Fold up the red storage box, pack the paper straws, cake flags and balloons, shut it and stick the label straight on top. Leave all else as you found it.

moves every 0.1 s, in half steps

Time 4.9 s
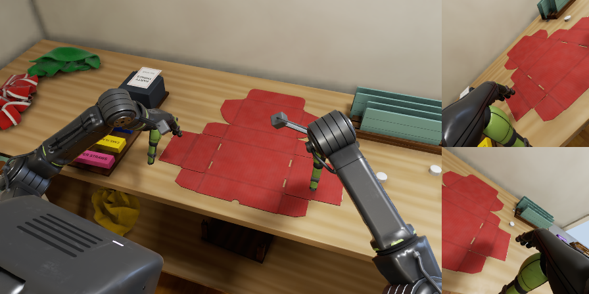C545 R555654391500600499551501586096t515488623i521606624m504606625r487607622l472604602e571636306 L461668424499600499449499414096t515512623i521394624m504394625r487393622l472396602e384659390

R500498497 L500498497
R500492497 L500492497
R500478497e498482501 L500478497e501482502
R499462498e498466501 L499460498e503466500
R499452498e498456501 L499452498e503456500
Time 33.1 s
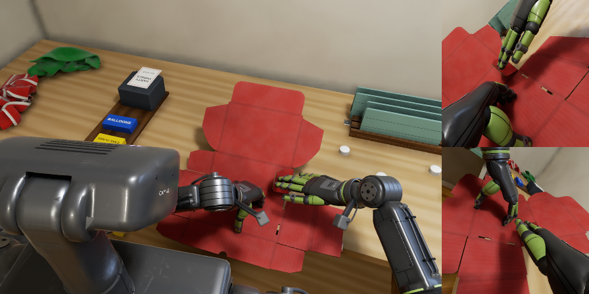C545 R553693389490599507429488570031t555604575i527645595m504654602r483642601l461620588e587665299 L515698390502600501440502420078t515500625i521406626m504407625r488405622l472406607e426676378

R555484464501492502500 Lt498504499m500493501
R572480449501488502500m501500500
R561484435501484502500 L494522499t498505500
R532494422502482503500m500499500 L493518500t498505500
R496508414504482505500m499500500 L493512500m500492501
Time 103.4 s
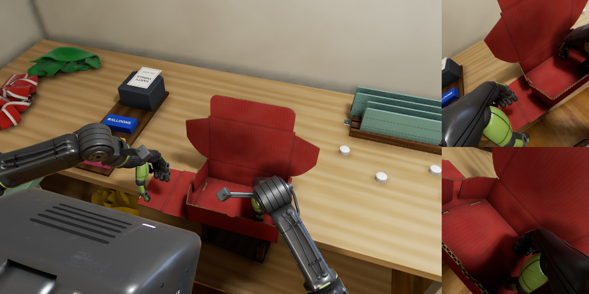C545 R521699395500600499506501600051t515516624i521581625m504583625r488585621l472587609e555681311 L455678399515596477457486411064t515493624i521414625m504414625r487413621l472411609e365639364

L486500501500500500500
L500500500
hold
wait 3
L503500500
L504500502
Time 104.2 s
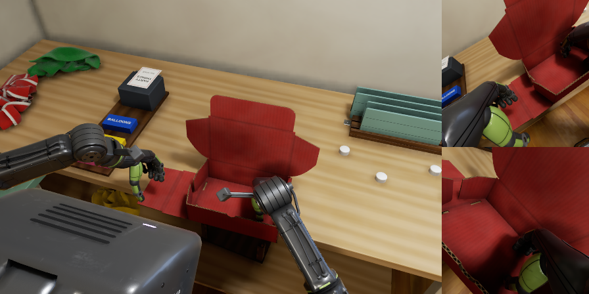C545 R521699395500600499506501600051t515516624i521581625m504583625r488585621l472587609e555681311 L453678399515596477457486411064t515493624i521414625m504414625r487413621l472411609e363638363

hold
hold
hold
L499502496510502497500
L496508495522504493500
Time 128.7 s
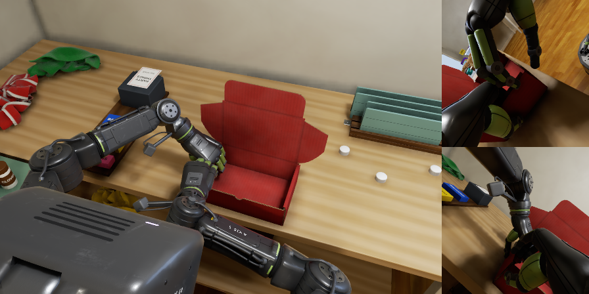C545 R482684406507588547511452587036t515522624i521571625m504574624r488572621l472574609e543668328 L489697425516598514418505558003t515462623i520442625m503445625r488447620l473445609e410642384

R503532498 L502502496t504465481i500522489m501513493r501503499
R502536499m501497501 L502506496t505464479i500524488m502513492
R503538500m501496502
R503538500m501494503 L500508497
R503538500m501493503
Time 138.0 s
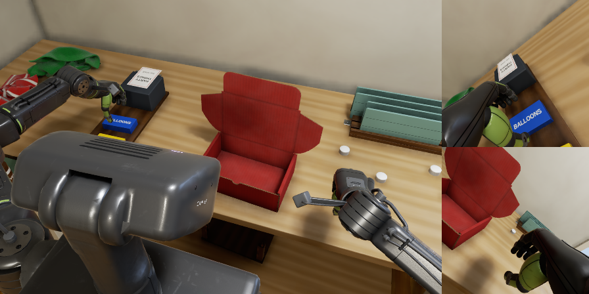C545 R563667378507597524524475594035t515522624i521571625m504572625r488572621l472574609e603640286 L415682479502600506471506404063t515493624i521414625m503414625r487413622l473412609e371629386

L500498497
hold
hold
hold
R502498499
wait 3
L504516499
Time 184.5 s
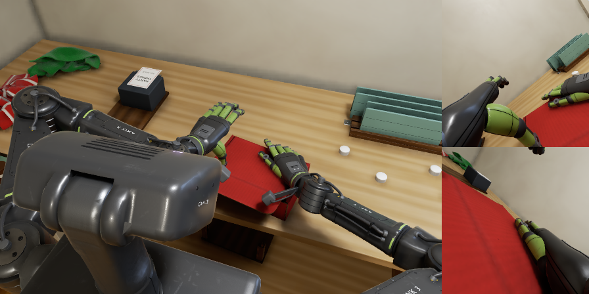C545 R537697423489590542482457588016t555604574i526644596m504626621r486618617l466607600e593646323 L501660419528584546456554428096t527527613i521370607m504367608r487366603l468376584e404618401

Rm499493502 Lt482515491
Rm500495502 Lt492506494
L503498498t495502497
L524502482t498500499
L551508465
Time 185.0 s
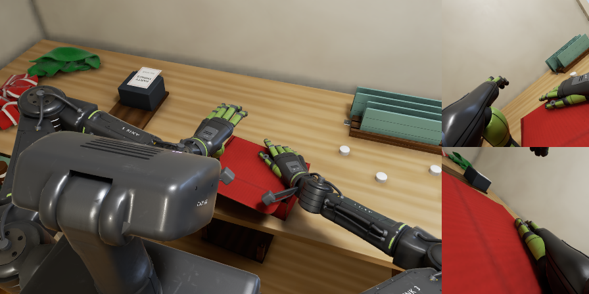C545 R537697423489590542482457588013t555604574i526644596m504620623r486618617l466607600e593646323 L505661417528584546456554428096t514536606i521370607m504369608r487369604l469375583e407618402

L573512451500502500500e599510509
L582514446e610510503
L567526453e592518499
L545538467
R499498498502500499500 L520548480
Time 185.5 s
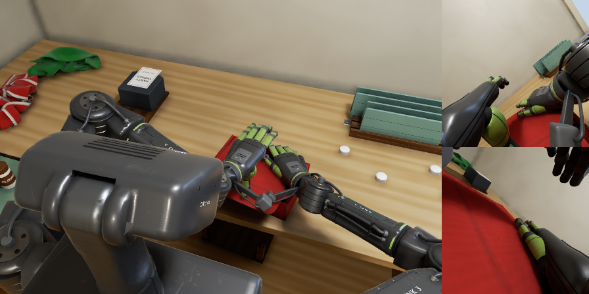C545 R537697423489590542482457588013t555604574i526644596m504620623r486618617l466608600e593646323 L522669406528584546456554428096t515536606i521370607m504369608r487369604l469375583e430623403

L504550492
L498548501e503528500
R497498500m500499500 L500542507t501501500e506522498
L500540503t501500500
Rm500498500 L496536498
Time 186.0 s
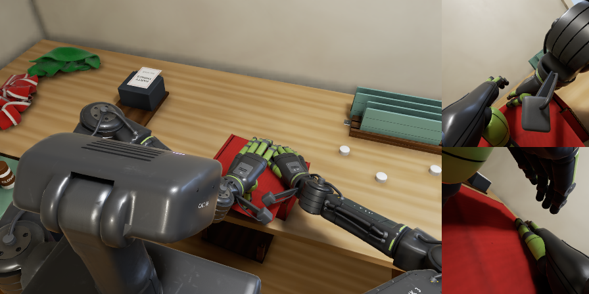C545 R537697423489590543482456588013t556604574i526644596m504620623r486618617l466608600e593646323 L522680406528585545455553428096t514537606i521370607m504369608r487369604l469375583e433630403

L489528486
L483518473t501499501
Rm501500501 L478508467e500510500
Rm501501501 L478500467e506502498
Rm501501501 L484498475
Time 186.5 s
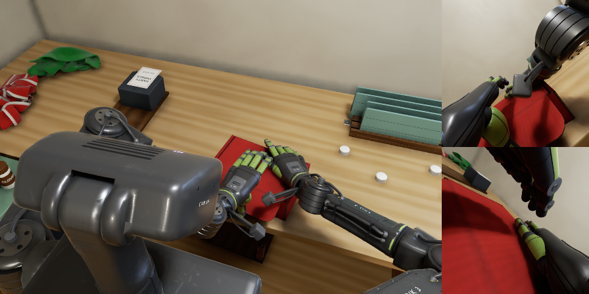C545 R537697423489590543482456588013t556604574i526644596m504620623r486618617l466608600e593646323 L518683399528584546456554428096t515536606i521370607m504369608r487369604l469375583e433633402

Rm501501500 L490498487
hold
Rm501499499
Rm500498499
Rm499497499
hold
Rm499500500
Rm500502501
L496496498
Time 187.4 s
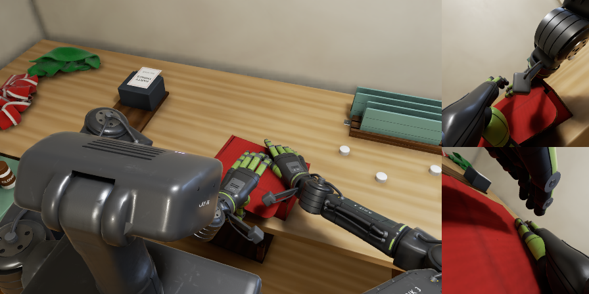C545 R537697423489590542482456588012t556604574i526644596m504620623r486618617l466608600e593646323 L517683398528584546456554429096t516536606i521370607m504369608r487369604l469375583e434633402

hold
hold
hold
R498498497 L502492506
R495498494500502500500 L506486511
R494496492497502502500 L509484516
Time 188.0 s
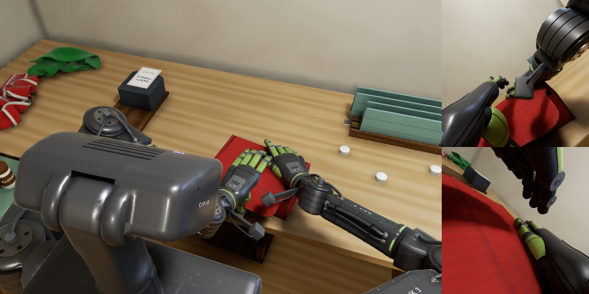C545 R537697422489590542483456588013t555604574i526644596m503621622r486618617l466608600e593646323 L518681399528584546455554428096t516537606i521370607m504369608r487369604l469375583e433633402

R491496492492502503500m501499500 L509482518t499500500
R490490490486500508500m503496501 L508482521
R489484488478498514500m506491503 L508484521
R489482488475498514500m508487505l500503498 L511484524
R490482490477498512500m510483506l499505496 L513484528t498499501
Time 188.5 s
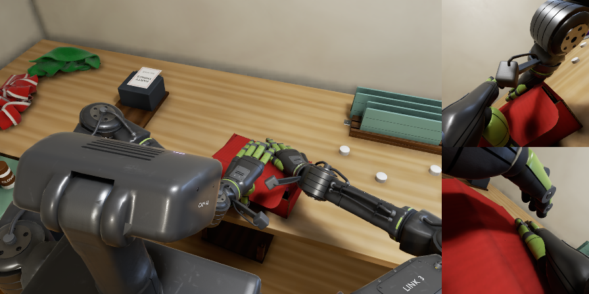C545 R536693420480594526489471595014t556604574i526644596m503622621r486618617l466610599e593636326 L521678403528584546455554428096t516537606i521370607m504369608r487369604l469375583e432630403

R488482491481496512500 L513482528e497482502
R490486490483496510500m500499501l500499501 L510480527
R490490490484498509500m497503499 L511480524
R492492493488498507500m495505498 L512480526
R494492495490498507500m497504498e493474510 L512480526t498499500
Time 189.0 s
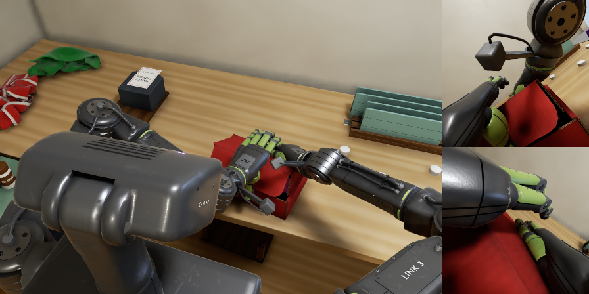C545 R535690419471595510490486599013t555604574i526644596m502622622r486618617l466609599e592625329 L524674410528584546455554428096t514536606i521370607m504369608r487369604l469375583e432627403

R495492494490498507500m499502499 L513480528t499499500
R496492495491500504500m502499501 L515484526t500499500
R496494498492500503500m506494503 L515488526
R496494498495498504500m508490504 L512490523
R495496496497498502500m509487504 L510490520t501499502
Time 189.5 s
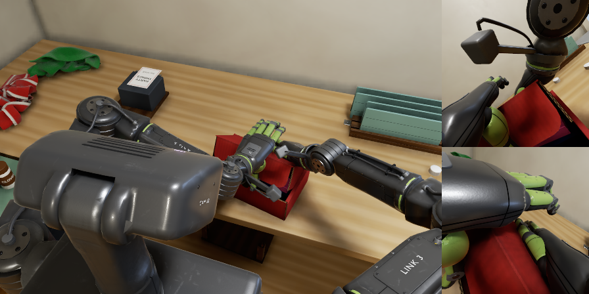C545 R534688419465594502490494599013t555604574i526644596m505621623r486618617l466609599e591621331 L528672416528584546456554428096t515537605i521370607m504369608r487369604l469375583e432626403

Rm508485504
Rm505487503 L501494504t500498502
Rm499491502
Rm494497500
Rm489503499
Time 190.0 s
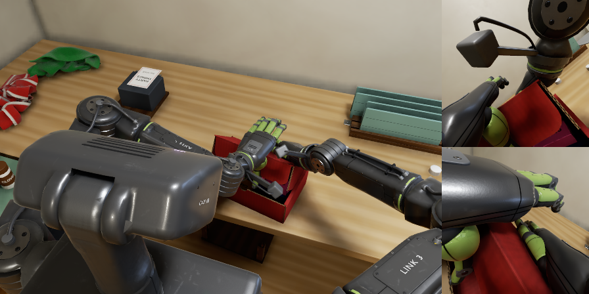C545 R534688418465594502490494599009t556604574i526644596m505614624r486618617l466609599e591621331 L528671417528584546456554428096t516536606i521370607m504369608r487369604l469375583e433626403

Rm488508497 L497498500502502499500
R498500494503502498500m493510496 L495492494511502494500e500500500
R496504491506502495500m502504499e502500496 L492486486522502486500e502506499
R494506489512502493500m506500501e502496496 L490480480530502480500t499499500e504516502
R494510489516502491500e505510494 L487480480533502478500e506518501
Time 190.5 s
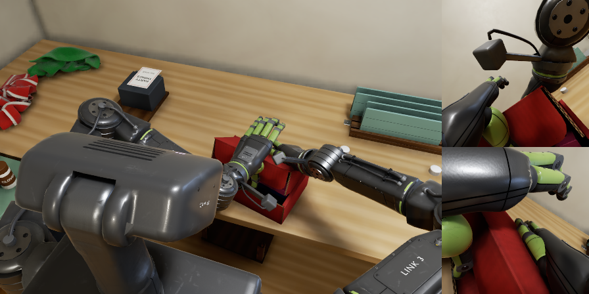C545 R534689417469595508491489599013t555604574i526644596m502621622r486618617l466609599e591621330 L527668415537572559461570440096t515537606i521370607m504369608r487369604l469375583e432627403

R495512494519500488500m503498501 L490482483532500479500
R498518497522500486500 L492488486525500484500
R499520498524500485500 L494490489516500488500
R500522500524500485500 L493492490508500494500
R498524501525500486500 L489496486500500500500t501498502
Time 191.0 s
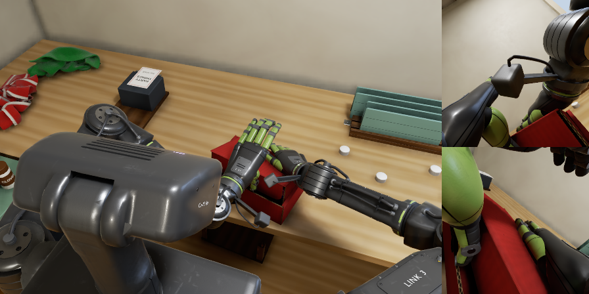C545 R534693418480594526489471595012t555604574i526644596m504620623r486618617l466609599e594631326 L525666411544557569468582452096t514537605i521370607m504369608r487369604l469375583e434631402

R501526502525500486500 L486496481494500505500
R502526503524500485500 L486492478486500508500
R504522505524500485500m501498500 L486492481480500513500e493476500
R502522503522500486500m502497501 L477490492476500515500t500501500
R501528502518500487500m501500500 L468488507476500515500t500501499
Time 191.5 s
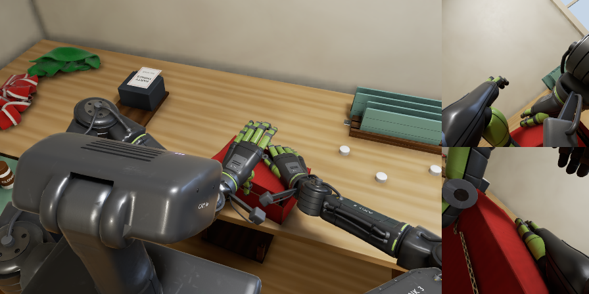C545 R536694420490589544484455588012t555604574i526644596m505619623r486618617l466609599e594643323 L520664407537572558461569439096t515536607i521370607m504369608r487369604l469375583e431627403

R501532502517500490500m500501500e493544490 L458490521481500514500
R500534500516502491500m499501500e493546488 L457494527486500511500
R499536498512502493500 L472496519
L490498507
hold
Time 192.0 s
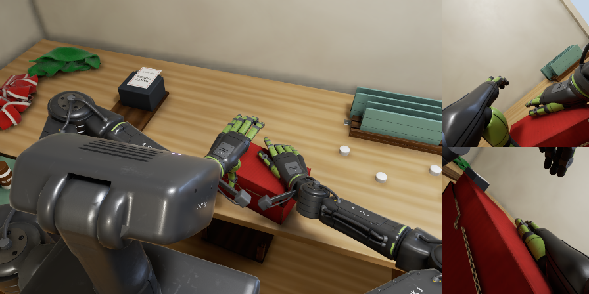C545 R537694421495588548481452586012t555604574i526644596m504620623r486618617l466609599e594644323 L513664410533579552457561434096t515536606i521370607m504369608r487369604l469375583e420623403

hold
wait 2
L502500503
hold
L500502503
hold
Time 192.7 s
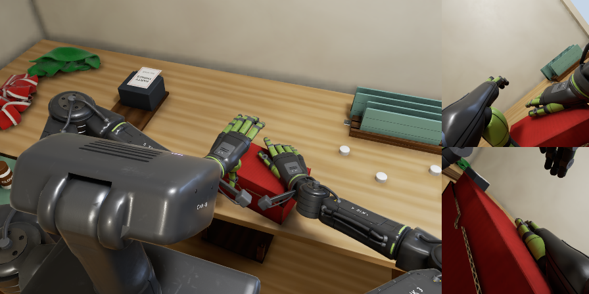C545 R537694421495588548481452586012t555604574i526644596m504620623r486618617l466609599e594644323 L513664411533579552457562434096t515536606i521370607m504369608r487369604l469375583e420623403

hold
R496530498
R497518500
R497498500
R500478500 L498498501
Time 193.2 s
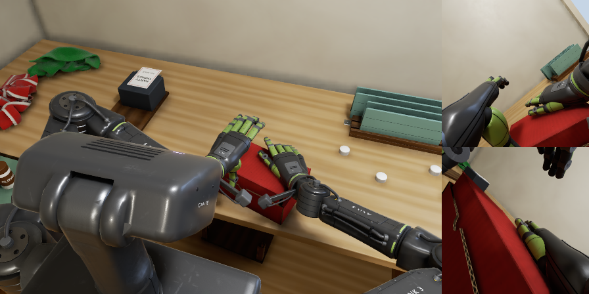C545 R537693421494588547482453586012t555604574i526644596m504620623r486618617l466609599e594644323 L514664411533579552457561434096t515536606i521370607m504369608r487369604l469375583e420623403

R501460492 L489496508497502500500
R505450476 L474494519496506501500
R510454453 L451494539494514502500e412484488
R514462432e527474443 L433498560491520504500e379480478
R510466420496504501500 L427504572488524507500e371484467
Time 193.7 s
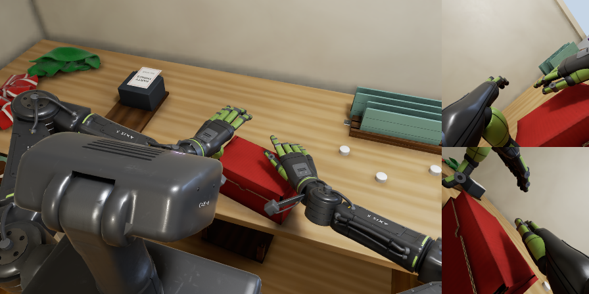C545 R540682410495586550482450585013t556604574i526644596m504620623r486618617l466609599e599640313 L503664421536583543448556435096t515536606i521370607m504369608r487369604l469375583e402620401

R502464419488510504500 L427510577485528506500e387482459
R487464425473520507500 L442528573480536507500
R476460431463528510500 L457542567479540508500
R469460438457530509500 L469544558479540508500
R469466445457530509500 L477542552480538507500
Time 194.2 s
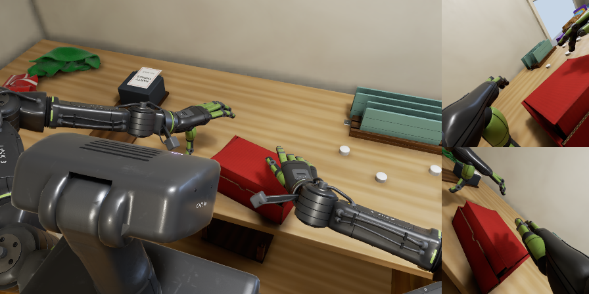C545 R535673391496597526506474597012t556604574i526644596m504620623r486618617l466609599e600629311 L489675439538591514424539448096t515536606i521370607m504369608r487369604l469375583e387612394

R471468451462526509500e481450552 L482532546484532505500e546446505
R477474460468522507500 L485524536488524504500e564464512
R483480470478514504500 L482528523488520507500e554480512
L494508512e528494507
hold
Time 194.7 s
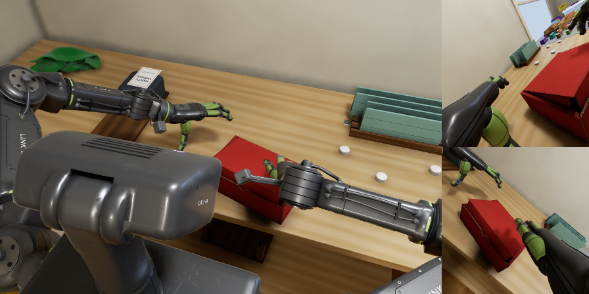C545 R531668383494600507520494598013t556604574i526644596m504620623r486618617l466609599e597621319 L486680445537593500416533458096t515536606i521370607m504369608r487369604l469375583e400602396

hold
R499498498
L499498498
hold
R498500501 L499498496
hold
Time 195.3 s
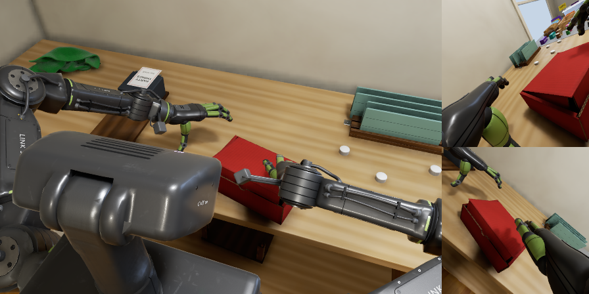C545 R531668383494600507520494598012t556604574i526644596m504620623r486618617l466609599e597621319 L486680445537593500416533458096t515536606i521370607m504369608r487369604l469375583e399602396

hold
hold
B499503495
B494514482
B489528464
B484539449
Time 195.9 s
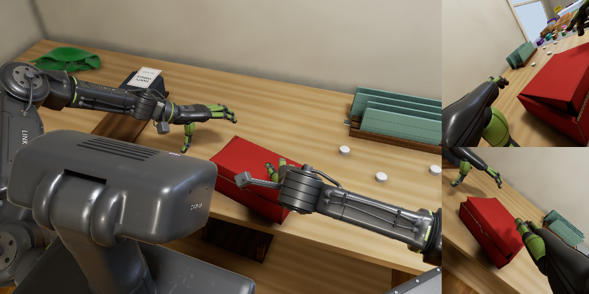C545 R531669379494600507525495597012t556604574i526644596m504620623r486618617l466609599e592621313 L490680443536593498413533463096t515536606i521370607m504369608r487369604l469375583e398602399

B482545441
B483545442
B485538450
B489527464
B495513483
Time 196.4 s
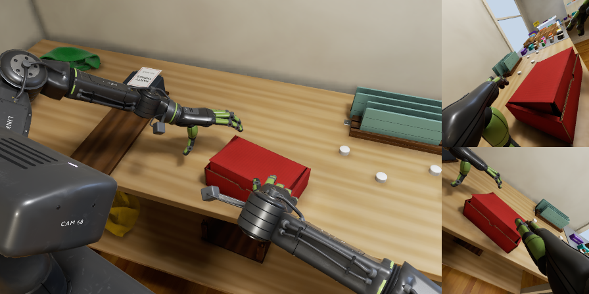C545 R520668367497600508543494590013t556604574i526644596m504620623r486618617l466609599e570621289 L492680438536593491408534480096t515536606i521370607m504369608r487369604l469375583e397602412

hold
hold
hold
hold
R492494499500500500500
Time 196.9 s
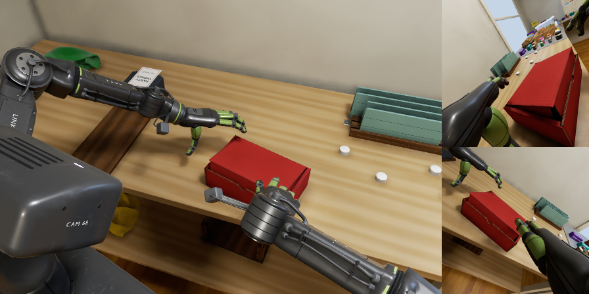C545 R521669366496600508543495590013t556604574i526644596m504620623r486618617l466609599e569621288 L494680437535593491408533480096t515536606i521370607m504369608r487369604l469375583e397602412

hold
hold
hold
Rm500515494r498514492l498505496
Rm500529483r497522485l495513487
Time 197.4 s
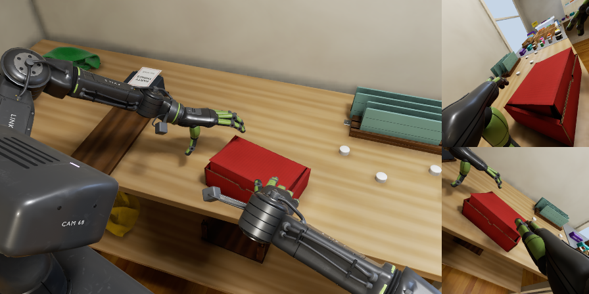C545 R521668367496600508544495590015t556604574i526644596m504624622r486622615l465611598e569621288 L493680437535593491408533480096t515536606i521370607m504369608r487369604l469375583e397602412

Rm500524486l495511489
Rm500514489r498510491l497507492
Rm500508493r499507493
hold
hold
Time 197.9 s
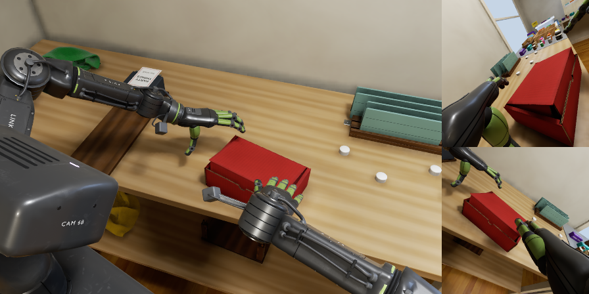C545 R521668366496600508544495590029t555604574i526644596m504654602r483645598l461619590e569621288 L493680437535593491408533480096t515536606i521370607m504369608r487369604l469375583e397602412

hold
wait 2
Lt509493506i501499499
Lt542467511i502494496m500497501r500498500
Lt563434500i504490493m500487499r498496500l498501501
Lt554407478i504490492m500481495r496490496l495501501
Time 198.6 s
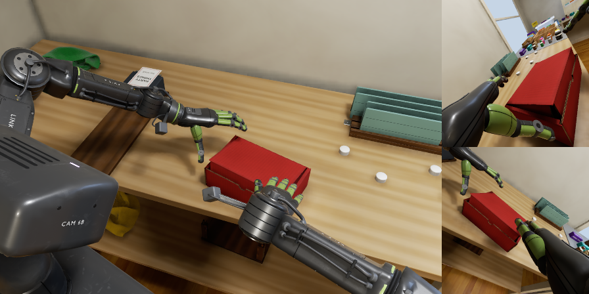C545 R521668366496600508544495590029t555604574i526644596m504654602r482645597l461619590e569621288 L493680437536593491408533480096t571490614i524362602m504359608r486365604l468376584e397602412

Lt512401461i503495496m500485494r496491496l492501501
Lt482424464i502497497m500494497l494501501
Lt473459481i501498498
Lt482484494m500498499r499497498l499501501
R496498498 Lt489495501
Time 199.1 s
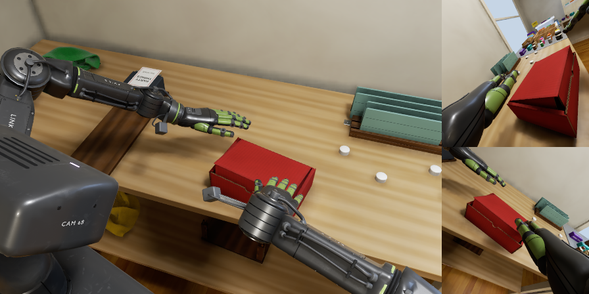C545 R521668366496600508544495590029t555604574i526644596m504654602r482645597l461619590e569621288 L493680437536593491408533480030t560398574i527357597m504347602r482355598l461377585e397602412

R485506496497500500500 L514502495t494498501
R468516494494502502500 L532510489498498501500e526514505
R444530492490504503500 L555518484495496504500e549520506
R424540489485504504500 L574526479495496504500e571522502
R429542495485504504500 L578530477497496502500e577528500
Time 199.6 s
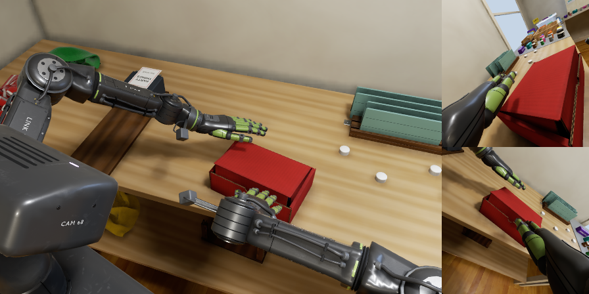C545 R508676364494600499546504589029t555604574i526644596m504654602r483645597l461619590e566622301 L507685434533594488407530477029t556396575i527357597m504346602r482355598l460377585e407606413

R449536505490504503500 L568532477497496502500
R475528516 L552532476
R499522526498500501500 L536530478
R509514526 L524524482
R509510518500500500500 L516518488
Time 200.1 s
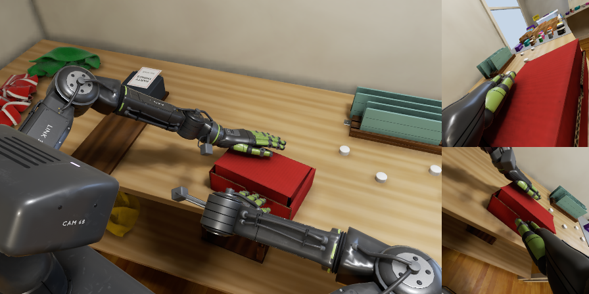C545 R504682370493600495547508588029t555604574i526644596m504654602r483645597l461619590e562626311 L518693429533594488408529476029t556396575i527357597m504346602r482355598l460377585e419613413

R504504509 L507508492
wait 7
L499498498
hold
hold
Lm500504504r500501501l500501502
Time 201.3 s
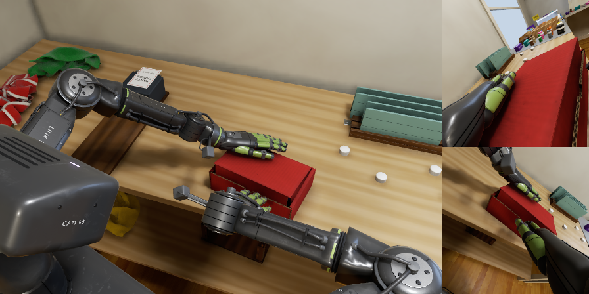C545 R505683371493600495547507588029t555604574i526644596m504654602r483645597l461619590e562627311 L519694428533594488408529476029t556396575i527357597m504346602r482355598l460377585e420615413

Lm500512512r502510510l504509510
Lm500517515r503515514l505510510
Lm500515512r503516513l504510509
Lm500510506r502512509
Lm500507503r501509505
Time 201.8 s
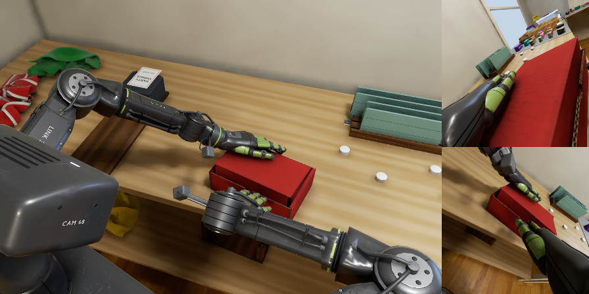C545 R505683371493600495547507588029t555604574i526644596m504654602r483645597l461619590e562627311 L519694428533594488408529476020t556396575i527357597m504365618r485372613l466390599e420615413

Lm500506502r501507503
Lm500507502
Lm500507502r500503501l500499499
Lm500507502
hold
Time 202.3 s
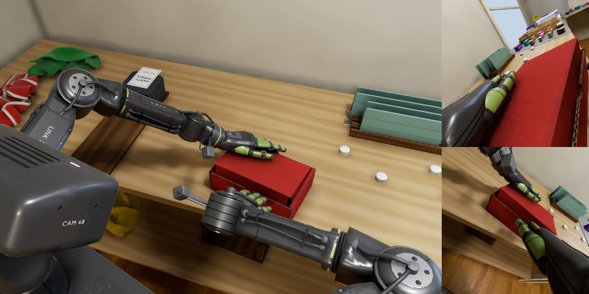C545 R505683371493600495547507588029t555604574i526644596m504654602r483645597l461619590e562627311 L519694428533594488408529476013t556396575i527357597m504379623r486381617l466394601e420615413

hold
R502496503
R507496510498500501500
R509496516497500502500
R508494517495500504500
R508494517495500504500
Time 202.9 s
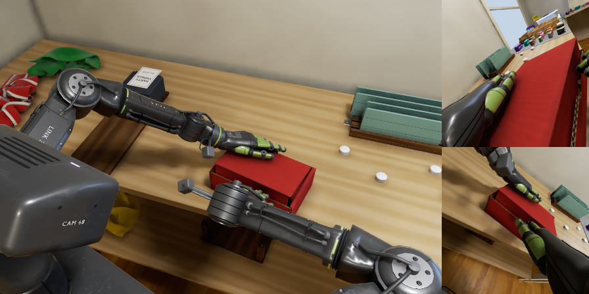C545 R506682374491599493547510588029t555604574i526644596m504653603r483645597l461619590e562626311 L519694429533594488408529476013t556396575i527357597m504379623r486381618l466394601e420615413

R512496519495500504500m501497503 Lm500501500
R513498518489502506500m502502497 Lm502503500
R518498517483502510500 Lm504505501
R518500514480502510500m501506493 Lm506506501
R517504512482502509500e496496508 Lm508506502
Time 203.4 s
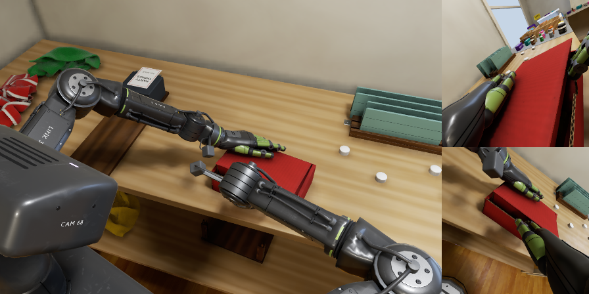C545 R510682378485597483547522585028t555604574i526644596m505651605r483645597l461620589e561626312 L519694429533594488408529475012t556396575i527357597m503381622r486381618l466394601e420615413

R509502508m499504494e498492504 Lm508505503
R504498502495500504500m499505493 Lm507502503
Lm504501503
Rm500506493 Lm501500502
Rr500499501 Lm498500501
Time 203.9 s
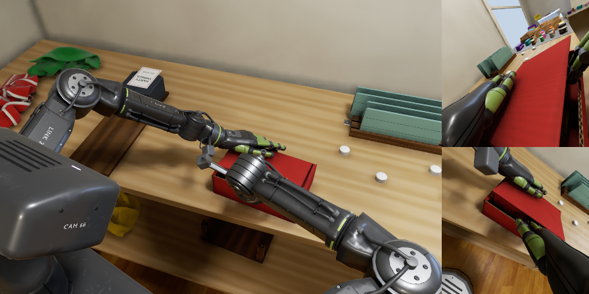C545 R511682378482596477547528584028t555604574i526643597m504651604r482646597l461620589e561624313 L519694429533594488408529474013t556396575i527357597m507379624r486381618l466393601e420615413

Rm501506493 Li499506507m495502499
Li498505507m494499497
Li498506507m496497496
Rm502505494 Li498507507m501499497
Rm501505494r500498502 Li498509508m505502499
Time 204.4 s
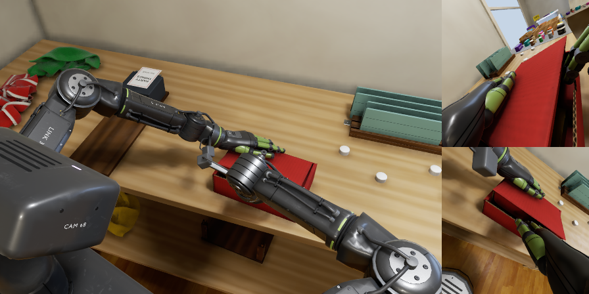C545 R511682378482596477547528584029t555604574i526643597m504653602r483646596l461620589e561624313 L519694429533594488408530475012t556396575i524362603m500377620r486381618l466393601e420615413

Li498510509m504503502
Li499510508m503502503
Rm501505495 Lm503505505
Rr499498503 Lm504507505
Rm501503496 Lm504507505
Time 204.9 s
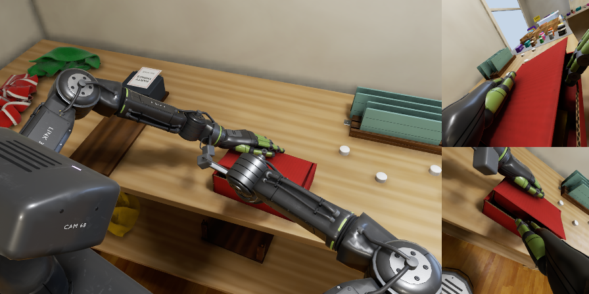C545 R511682378482596477547528584030t555604574i526643597m504655601r483646597l461620589e561624313 L519693429534593488408531475009t556396575i523366607m504379624r486381618l466393600e419615413

Rm501504494 Lm503507504
Rm501504494r500497502 Lm502507502
Rm501503496r500497502 Lm501504500
Rr500498501l499503497 Lm500499497
Rm501503497r500497503 Lm499497496
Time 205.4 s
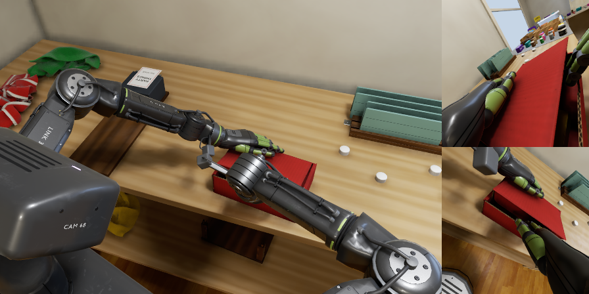C545 R511682378482596478547528584029t555604574i526643597m505654601r482644597l461620589e561624313 L519693429534593488408531475008t556396575i523366607m505380623r486381618l466393600e419615413

Li500509507m498498496
Rl500502497 Li500508507
Rm501504495 Lm500500501
Rm501503496r500497503l500500499 Lm501501503
hold
